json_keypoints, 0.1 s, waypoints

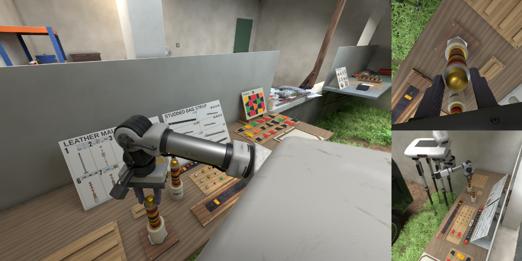R 514 -210 993, 0 0 -100, 80 60 0, 38. Base. Head -51 30. Camera 227 -70 1391, 55 -67 -50, -77 -63 0
{"arm": {"points": [513.8, -210.7, 1113.4, 490.5, -227.4, 993.3, 537.0, -192.9, 993.5]}, "base": [0.0, 0.0, 0.000], "head": [-0.885, 0.525]}

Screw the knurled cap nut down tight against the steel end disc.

{"arm": {"points": [514.0, -210.3, 1113.4, 507.1, -229.9, 993.4, 520.4, -190.2, 993.4]}, "base": [0.4, -0.2, 0.000], "head": [-0.877, 0.526]}
